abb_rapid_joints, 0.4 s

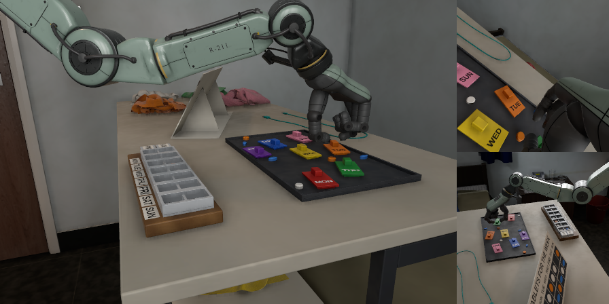R joints 17 39 65 15 -71 -25, 798 -152 46, 0 0 -100, 99 13 0, 12, tips 22 34 128, 23 79 131, 8 52 89, -13 48 79. Torso joints 623. Base. Camera 448 -745 230, 20 94 -29, 98 -22 -3
MoveAbsJ [17.3,39.4,65.1,15.5,-70.7,-25.5], vmax, fine, tool0;
g_MoveTo 12.4;
Set_thumb [22.3,34.1,128.4];
Set_index [23.3,78.9,130.7];
Set_middle [8.1,52.3,89.4];
Set_ring [-13.3,48.5,79.4];
Set_torso [622.7];
Set_base [0.0,0.0,0.0];

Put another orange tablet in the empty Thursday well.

MoveAbsJ [17.4,38.8,60.1,16.1,-65.4,-27.1], vmax, fine, tool0;
g_MoveTo 12.7;
Set_thumb [22.4,33.4,128.8];
Set_index [23.4,78.3,130.8];
Set_middle [8.1,52.4,89.6];
Set_ring [-13.4,48.9,79.0];
